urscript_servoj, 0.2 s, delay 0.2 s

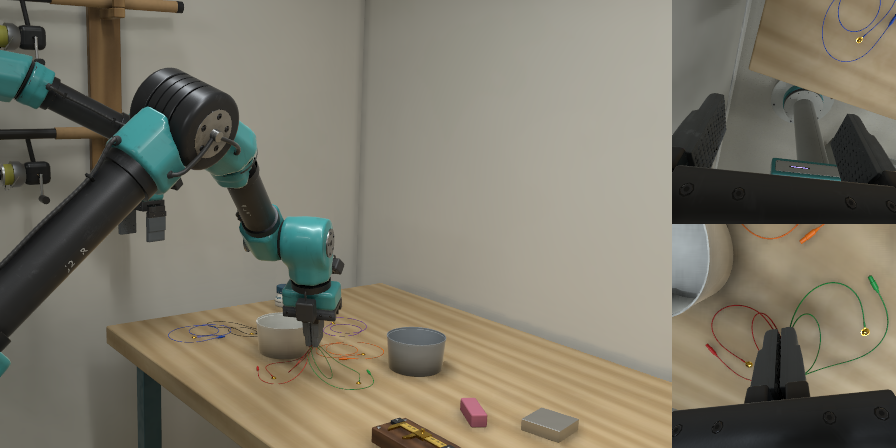R joints -11 43 96 -27 34 1, 710 -154 70, 22 13 -97, 49 -87 0, 1. L joints -8 28 94 -22 63 19, 629 278 206, 0 0 -100, 0 -100 0, 94. Camera -269 -1138 521, 71 68 -17, 69 -72 3
servoj([-0.1976, 0.7477, 1.6684, -0.4684, 0.5939, 0.0148]) # right
rq_move(251) # right
servoj([-0.1392, 0.4897, 1.6415, -0.3920, 1.0938, 0.3357]) # left
rq_move(0) # left

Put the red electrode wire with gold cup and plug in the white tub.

servoj([-0.2099, 0.7315, 1.6514, -0.4526, 0.6277, 0.0136]) # right
rq_move(246) # right
